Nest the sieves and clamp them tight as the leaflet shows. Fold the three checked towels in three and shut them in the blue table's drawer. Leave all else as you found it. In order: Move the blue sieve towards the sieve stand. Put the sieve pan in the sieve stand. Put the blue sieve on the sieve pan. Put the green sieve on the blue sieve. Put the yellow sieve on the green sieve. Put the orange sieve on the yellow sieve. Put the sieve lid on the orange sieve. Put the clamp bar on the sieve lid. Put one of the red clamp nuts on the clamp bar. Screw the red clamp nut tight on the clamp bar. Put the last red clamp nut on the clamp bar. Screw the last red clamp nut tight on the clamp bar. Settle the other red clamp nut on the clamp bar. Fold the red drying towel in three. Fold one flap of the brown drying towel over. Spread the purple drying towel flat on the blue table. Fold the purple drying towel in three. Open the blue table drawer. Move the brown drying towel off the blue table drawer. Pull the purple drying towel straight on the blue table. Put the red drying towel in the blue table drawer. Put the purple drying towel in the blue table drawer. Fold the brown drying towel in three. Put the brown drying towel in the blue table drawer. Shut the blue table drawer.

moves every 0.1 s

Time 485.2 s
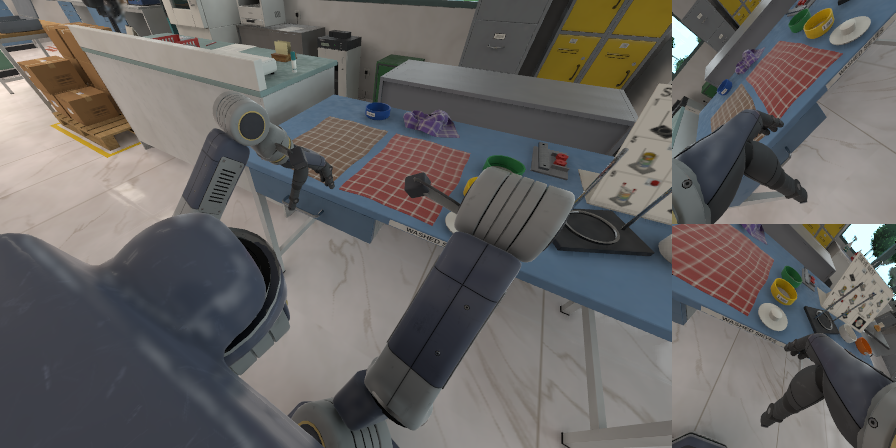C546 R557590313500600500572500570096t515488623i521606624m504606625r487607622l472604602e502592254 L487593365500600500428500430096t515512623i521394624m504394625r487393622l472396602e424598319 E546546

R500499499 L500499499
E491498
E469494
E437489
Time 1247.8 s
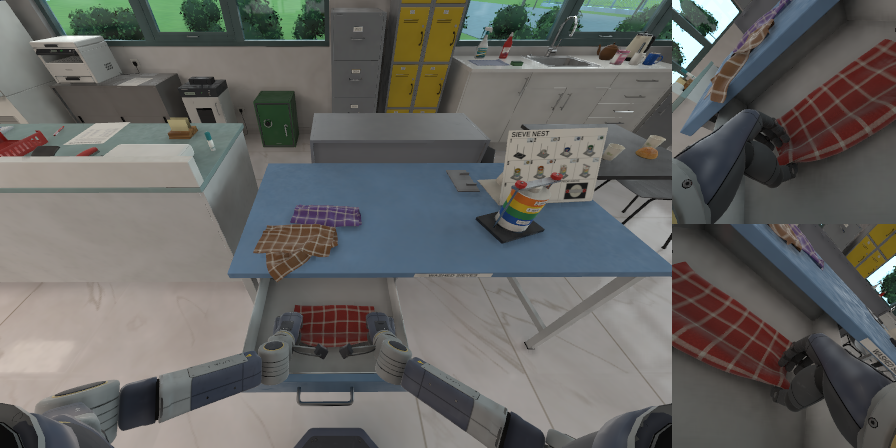C544 R529695329500600510500490600034t515522624i521572625m504571626r488572622l472574610e590628250 L471695329500599511500511401035t515478624i521428625m504428625r487428622l473426609e404618265 E500544

R500498494497500500500i500503500m500503500r500503500 L500498494497500500500i500497500m500497500r500497500
R500498494497500500500t500495500i500504500m500505500r500505500l500504500 L500498495497500500500t500505500i500495500m500495500r500495500l500495500
R500498495497500500500i500503500r500503500 L500499495497501500500t500503500l500497500
R500498496498500500500t500496500i500504500m500504500r500504500l500504500 L500499495497501500500t500504500i500496500m500496500r500496500l500496500
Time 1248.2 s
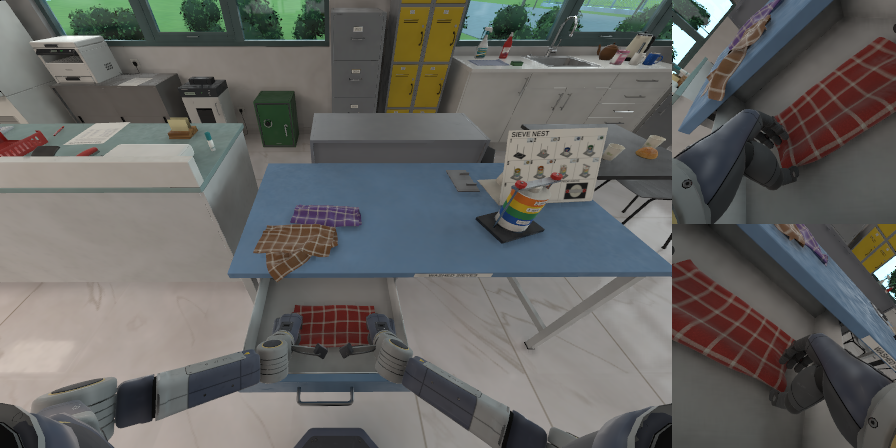C544 R529695327500600506500494600044t515517624i521576625m504577626r488577622l472579610e590627250 L471695326500600506500506400045t515483624i521423625m504423625r487423622l473421609e403617266 E500544

R500499496498500500500t500497500i500503500 L500499496497500500500t500503500i500497500m500497500r500497500
Rm500502500r500502500 L500499497
R500499498499500500500i500501500
L500499498
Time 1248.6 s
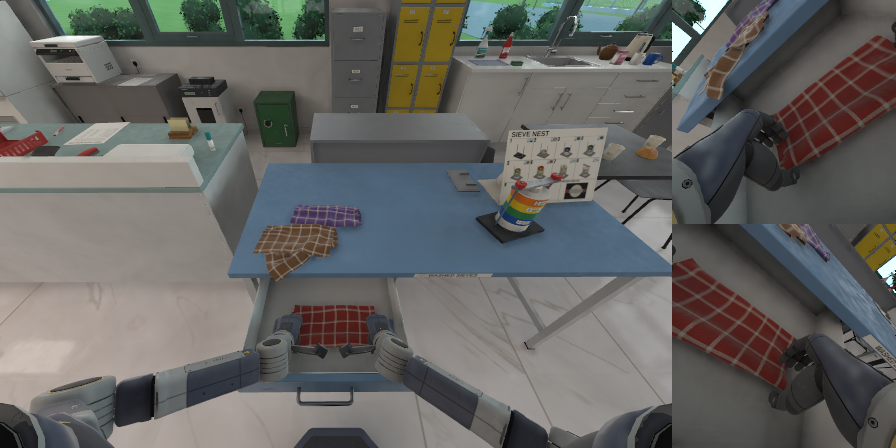C544 R529694326500600504500496600049t514515624i521579625m504579626r488579622l472581610e591627251 L471695326500600504500504400050t515485624i521421625m504421625r487420622l473418609e403617266 E500544

hold
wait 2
R500499499 L500499500
R500498499t501502500i500499500m500499500r500499500l501499500 L500498500t500498500m500501500r500501500l500501500
R500496499501500500500t500501500 L500496500t500499500i500501500
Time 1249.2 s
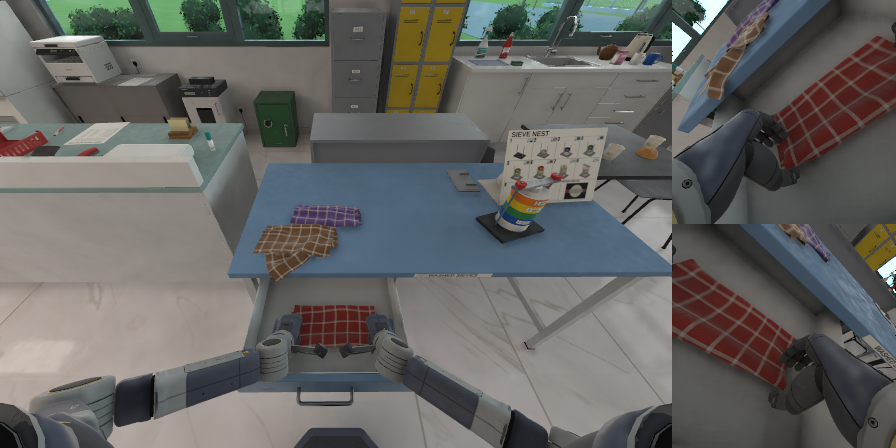C544 R529694326500600504500496600048t515516624i521578625m504579626r488579622l472581610e591627251 L471694325500600504500504400049t515484624i521421625m504421625r487421622l473419609e403617266 E500544

R499495500r500497500l500498500 L500494500501500500500t500497500i500503500m500503500r500503500l500503500
R499494500501500500500t500506500i500497500m500498500 L500494500t500494500m500502500
R499494501t500503500i500497500m500496500r500497500 L500494500501500500500t500497500i500503500m500503500r500504500
R499496501501500500500t501507499i500496499m500497499r500497500l500497500 L500495500t501495499i500504499l500503500
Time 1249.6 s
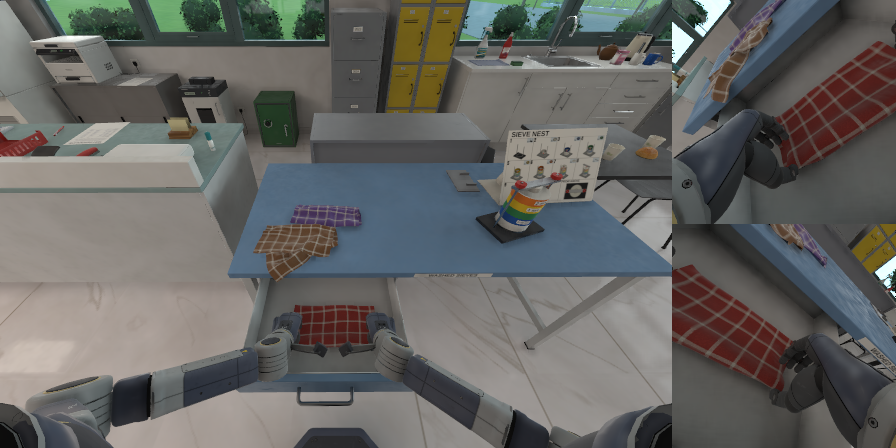C544 R528692326500600505500495600041t515519624i521575625m504576626r488576622l472579610e591627251 L471691326500600505500505400041t515480624i521424625m504424625r487425622l473422609e402616266 E500544

R499497501t501516497i500491499m500494499r500496500l500495500 L500497500501500500500t501486497i500508499m500505499r500504500l500505500
R499498500501500500500t500501500i500499500m500499500 Lt500499500i500501500m500501500
R500499501t500508499i500495500m500496500r500495500l500495500 L500500500t500492499i500505500m500504499r500505500l500505500
R500500501501500500500t499496501i500499500l500498500 L500500500501500500500t499503502i500501501m500503501l500502500
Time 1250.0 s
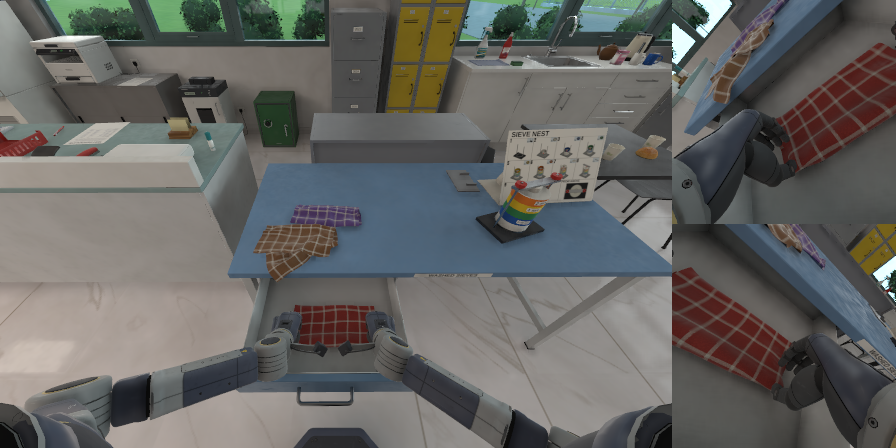C544 R528691327500600506500494600027t515529623i521570625m504572625r488571622l472573610e591627251 L471691326500600506500506400028t515472623i521430625m504428625r487429622l473428609e402616266 E500544

R500500501t500502500i500498500m500498500r500496500l500496500 Lt500497500i500502500m500502500r500504500l500504500
Rt501514497i500492499m500496499r500497500l500496500 L501500500t501485496i500509498m500505499r500503500
R500499501501500500500t500501501i500497501m500496501r500495500l500495500 Lt500497500i500505500m500505500r500505500l500505500
Rt500499502i500497501m500496501l500496500 L500499500501500500500
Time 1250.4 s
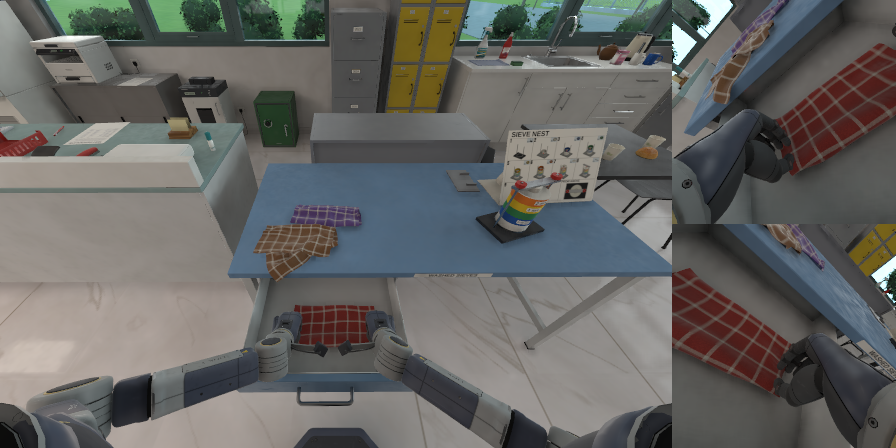C544 R528691328500600507500493600018t515533623i521565625m504567625r488565622l472568610e590627251 L471691327500600507500507400016t515466623i521436625m504433625r487435622l473432610e402616266 E500544

R500500501t499497502i500497501m500496501r500495500l500495499 L500499500t499504502i500501501m500504500r500505500l500505500
R499500501i500496500m500494500 Lt500500501i500504500m500505500
R499500501501500500500t501508498i500494499m500496499r500495500l501495500 L501500500501500500500t501494498i500504499m500502499r500504500l500505500
R500499501t500503500i500496500m500496500r500497500 Lt502481494i500510497m500505498
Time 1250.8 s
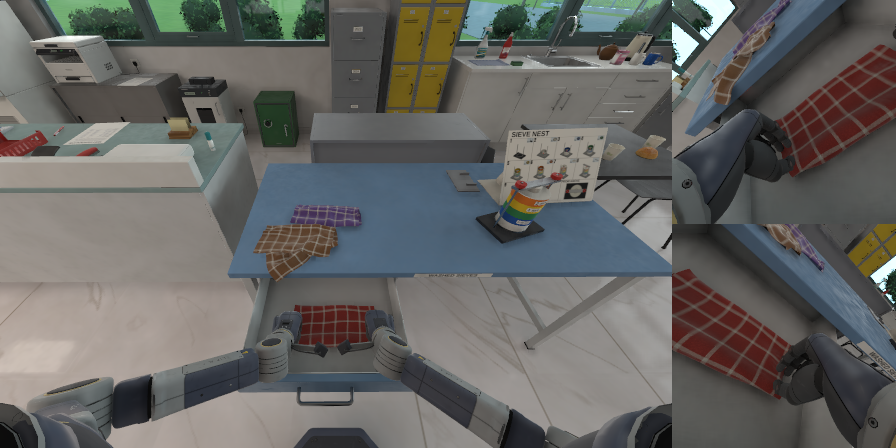C544 R528691328500600508500492600010t516535624i521559625m504562625r488560622l472562609e590628251 L471691327500600508500508400011t516464623i521440625m504438625r487439622l473438610e403617266 E500544

R500500501t500505499i500496499m500498499r500496500l500496500 L500500500t500498500i500504500m500504500r500504499l500504500
R500501501t501515495i499491497m500495498 L500500501i500501501m500503501
R500502500501500500500t500501500i500499500m500499500r500498500l500498500 L500502500t499506503i500500501m500502501r500503500l500502500e501500504
R500505500t500504498i500497499m500498499 L500505499501500500500t500501500i500501500m501500500
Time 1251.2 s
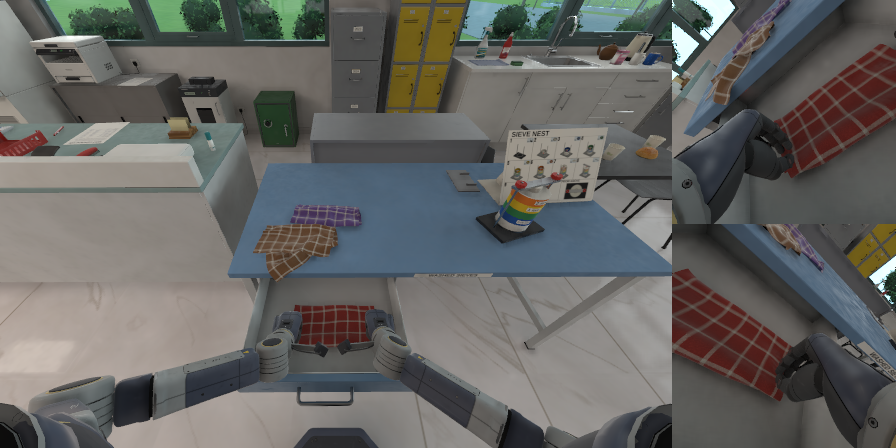C544 R528692329500600509500491600000t515541622i521555625m504558625r488557622l472559609e590628251 L471692327500600508500508400006t515463624i521443625m504442625r487443622l473441610e403617266 E500544

R500508500t499495502i500501501m500499501 L500508500t501487496i500507498m500503499
R500509500t500500501i500499500m501500500 L500510500t500499500i500499500m500501500
R500510499t501510496i500495498m500498499 L500510499t501491497i500504498m500503499
R501509499t501500500i500499500m500499500 L500508499t499505502i500499501m500501501
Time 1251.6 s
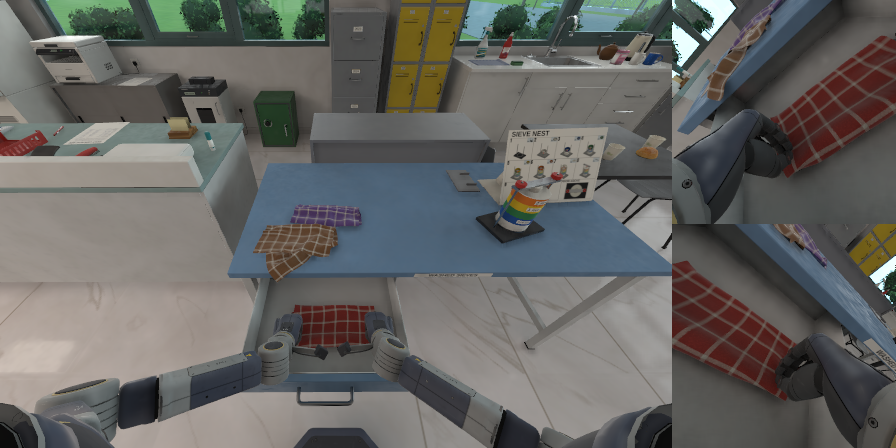C544 R528696329500600509500491600000t515544622i521554624m504557624r488557622l472559609e588629251 L471696327500600509500509400000t516457622i521446624m504444624r487444622l473441610e404618266 E500544

R500507499t501506498i500496499m500497500r500495500l500495500 L500506499t500498500i500501500m500501500r500504500l500504500
R500505499t500496502i500502501m500502501r500496500l500496500 L500506499t501489496i499507498m500503499l500505500
R500505499t500503499i500498499m500500499r500496500l500497500 L500505499t500502501i500499500m499500500
R500504499t501509497i499494498m500498499l500498500 L500504499t500499500i500501500m500501500r500502500l500503500
